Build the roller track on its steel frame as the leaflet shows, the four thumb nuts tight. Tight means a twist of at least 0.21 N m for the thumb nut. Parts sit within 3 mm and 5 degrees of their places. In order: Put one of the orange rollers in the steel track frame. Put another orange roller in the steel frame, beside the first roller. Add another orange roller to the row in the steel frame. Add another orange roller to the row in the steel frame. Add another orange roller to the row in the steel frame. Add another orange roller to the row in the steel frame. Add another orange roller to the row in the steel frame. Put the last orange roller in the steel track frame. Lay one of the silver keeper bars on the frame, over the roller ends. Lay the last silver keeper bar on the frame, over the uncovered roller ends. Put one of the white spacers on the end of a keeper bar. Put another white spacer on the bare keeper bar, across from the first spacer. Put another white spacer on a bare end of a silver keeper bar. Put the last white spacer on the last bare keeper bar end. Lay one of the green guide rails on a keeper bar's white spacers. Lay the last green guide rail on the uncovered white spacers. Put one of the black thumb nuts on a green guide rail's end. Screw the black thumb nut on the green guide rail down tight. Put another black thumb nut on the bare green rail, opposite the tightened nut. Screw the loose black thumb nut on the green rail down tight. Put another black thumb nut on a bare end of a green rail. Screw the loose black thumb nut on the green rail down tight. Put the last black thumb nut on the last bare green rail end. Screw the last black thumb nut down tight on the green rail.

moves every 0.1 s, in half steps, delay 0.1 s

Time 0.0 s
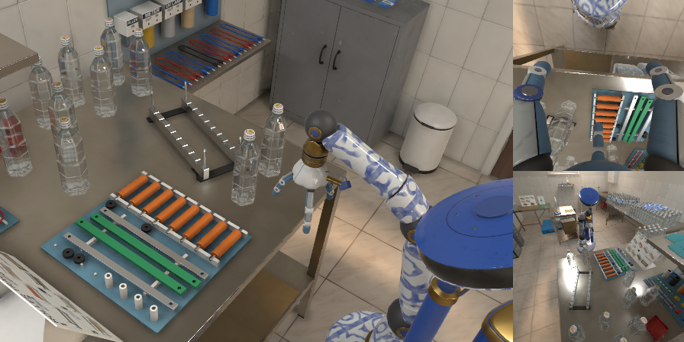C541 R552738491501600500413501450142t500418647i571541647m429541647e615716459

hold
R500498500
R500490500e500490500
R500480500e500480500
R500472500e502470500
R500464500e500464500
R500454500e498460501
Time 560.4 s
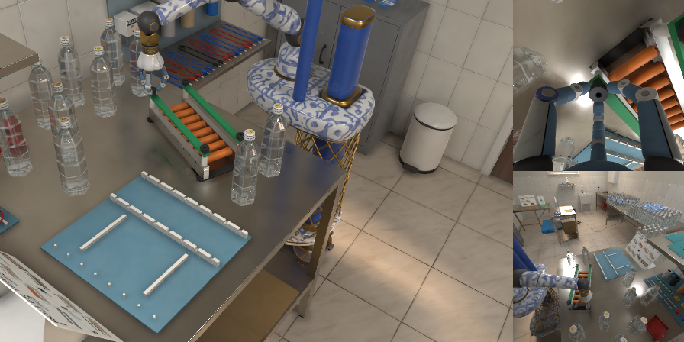C541 R431767655500600499583500445030t500477645i520512645m481511645e497687701

Rt500499500i502501500m498501500
Rt500497501i503502501m497501501
R502500500m497502501
Rt500497501m497502501
Rt500500501i499499501m500500501
R500498500500494500500t500507501i497498501m506496501
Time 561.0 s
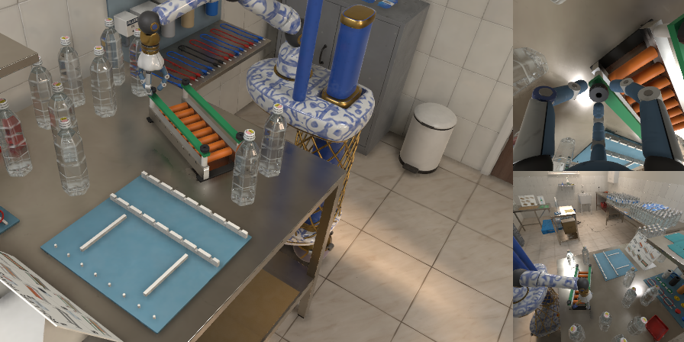C541 R431767655500600500583500445039t500472646i524514646m476514646e497687701

R500498498502488500500t500509500i496498500m508495500
R502500499502486500500t500505500i495497500m504497500
R502502499500496500500t500503500i495497500m503498500
R502504499500540500500t500505498i494497498m505497498
R500504498500586500500t500512495i487493493m514492493
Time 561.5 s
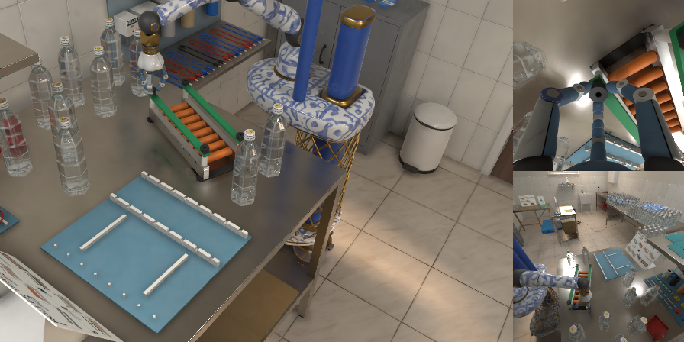C541 R431767655500600500585500447026t500479647i519511647m482510647e497687701

R500504498498606500500t500517492i481490488m520488488
R500502498498612500500i482491490m517489490
R500502498499612498500t500515493i483492491
R502500499499614498500
R502500499498614500500
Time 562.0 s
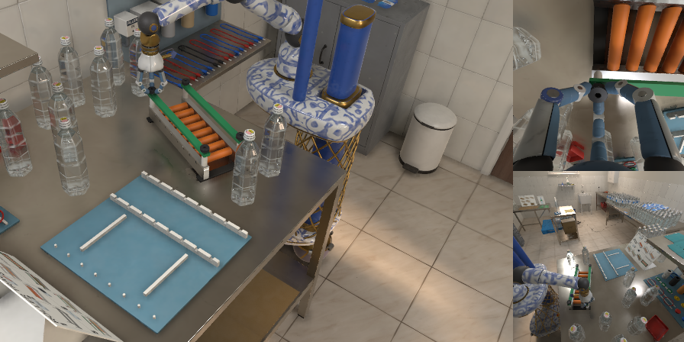C541 R431767655500600500502500400023t500480646i518509646m484509646e499686697

R502500499500612500500
R502500499498612500500
R500500498498614500500t500516492i483491490m518488489
R503500497498614500500
R503500497499612498500
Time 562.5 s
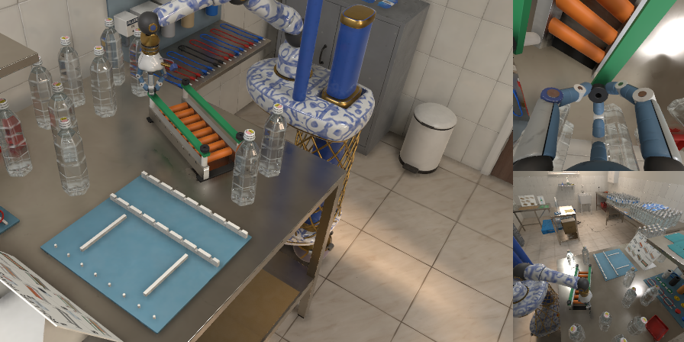C541 R431767656500600500414500448023t500481646i517510646m484510646e501685692

R501500496498612500500t500516492i482490490m519486488
R501500496498612500500t500517492i481489489m520486487
R501498496498614500500m521486486
R501500496498612500500i481488488
R501500496500610500500i481488489m521486487e515502475
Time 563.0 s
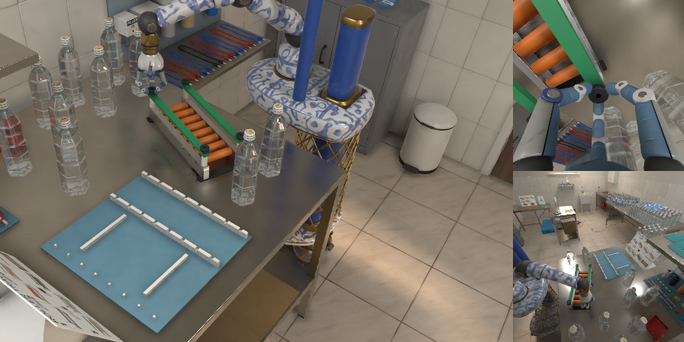C541 R431768656500600500412501548022t500481646i517511646m483510646e504686688

R501498496500612500500
R501498496498612500500
R501498496498614500500t500516492m519485487
R501500496500612500500
R501500496500604500500
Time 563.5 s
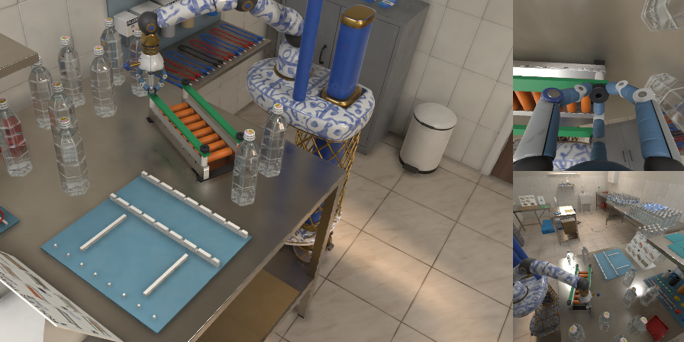C541 R431768656500600500498500600022t500482646i517511646m484510646e506686682

R501498496500566500500t500515493i482488489m518485488
R501498496500526500500
hold
hold
R501498496498504501500t500511495i486492493m514489492
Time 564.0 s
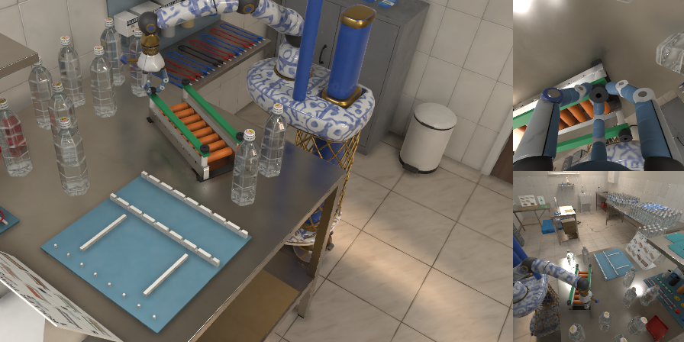C541 R431768656500600500538500593023t500481646i518511646m484510645e507687680

R501496496498508501500t500504499i495497498m505496498
R500496498500512500500t500499500i501500500m499500500
R500496498500504500500t500499500m499500500
R500498500500462500500t500498500i501501500m498500500
R500498502500416500500t500497499m498500499
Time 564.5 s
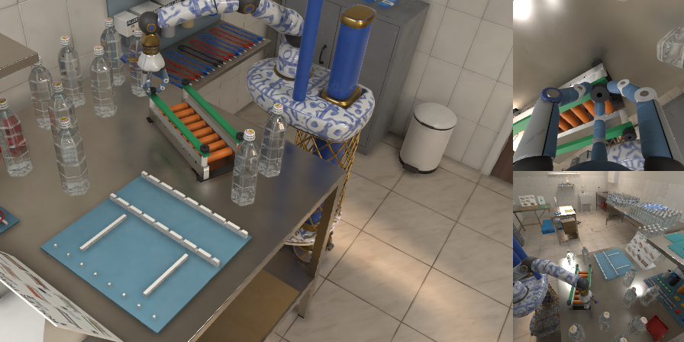C541 R431767655500600500540500592027t500480646i521512647m483512646e508687680

R500498500500392500500t500495500i503502500m495502500
R500498502502390500500t500495500
R500500502501388502500t500496501i503501500m496501501
R500500500500388500500
R500498500500388500500
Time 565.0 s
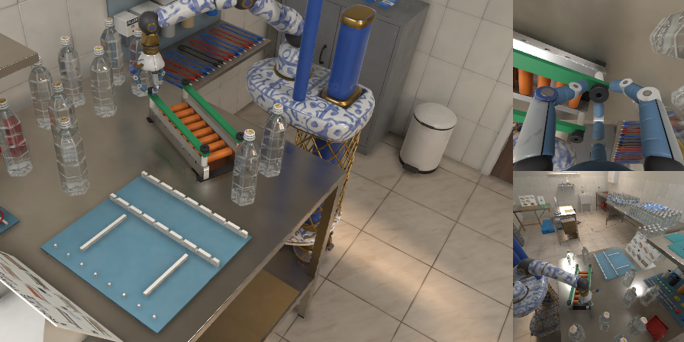C541 R431767655500600500446500584037t500474646i523514647m477513646e506686684

R500498500500390500500t500499500e493500513
R500500500500390500500
R500500502500390500500
R500500502500390500500m499501500
R500500500500388500500
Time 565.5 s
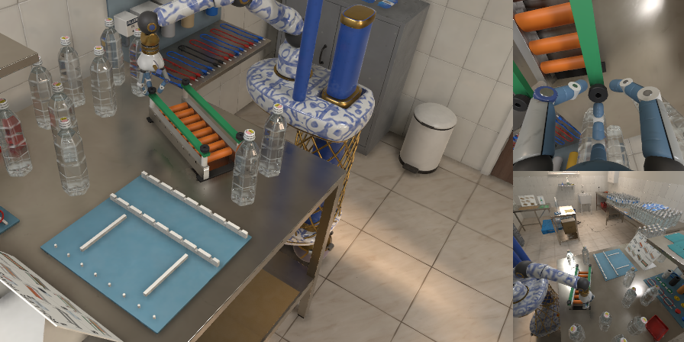C541 R431767655501600500400501498038t500473647i524514647m477513647e503685689

R500500500502390500500
R500500500501390502500
R502498500500390500500
R502498500500390500500
R500500500500392500500
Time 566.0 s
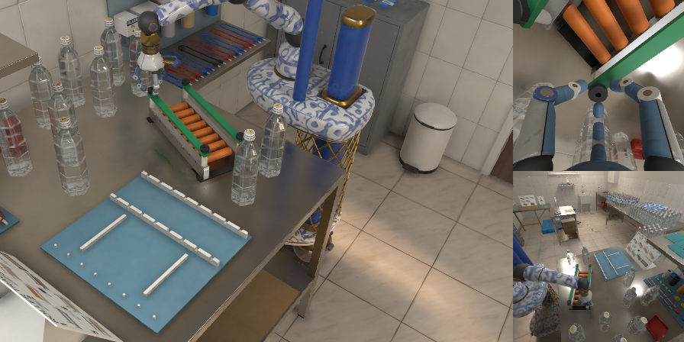C541 R431767655500600500460500408039t500473647i524514647m476514647e500686695

R500500502502390500500
R500500502502390500500
R500500500500390500500
R500500500500390500500
R502500500500398500500
